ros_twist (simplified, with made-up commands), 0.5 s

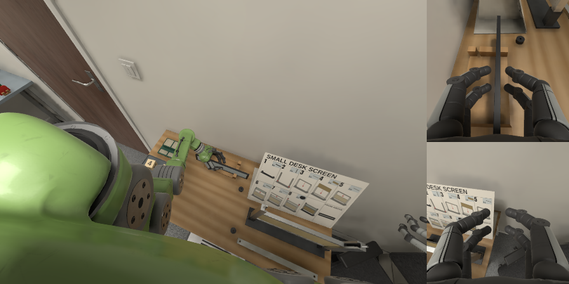R 387 -519 1102, 74 20 -64, 26 -97 -1, 25, tips 19 -21 146, 18 21 146, -18 20 147, -18 -21 146. L 461 143 808, 1 -74 -67, -100 -1 -1, 24, tips 18 20 147, 18 -20 147, -18 -20 146, -18 20 147. Base. Camera 96 27 1658, 49 21 -85, 40 -92 0

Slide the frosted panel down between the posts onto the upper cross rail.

right_twist: {linear: {x: 0.000, y: 0.000, z: 0.000}, angular: {x: 0.00, y: 0.00, z: 0.00}}
right_gripper: {position: 0.026}
right_thumb: {thumb_x: 0.000, thumb_y: 0.000, thumb_z: 0.000}
right_index: {index_x: 0.000, index_y: 0.000, index_z: 0.000}
right_middle: {middle_x: 0.000, middle_y: 0.000, middle_z: 0.000}
right_ring: {ring_x: 0.000, ring_y: 0.000, ring_z: 0.000}
left_twist: {linear: {x: -0.001, y: -0.001, z: -0.004}, angular: {x: 0.00, y: 0.00, z: 0.00}}
left_gripper: {position: 0.014}
left_thumb: {thumb_x: 0.000, thumb_y: -0.011, thumb_z: 0.000}
left_index: {index_x: 0.000, index_y: 0.010, index_z: 0.000}
left_middle: {middle_x: 0.000, middle_y: 0.009, middle_z: 0.000}
left_ring: {ring_x: 0.000, ring_y: -0.011, ring_z: 0.001}
cmd_vel: {linear: {x: 0.000, y: 0.000}, angular: {z: 0.000}}
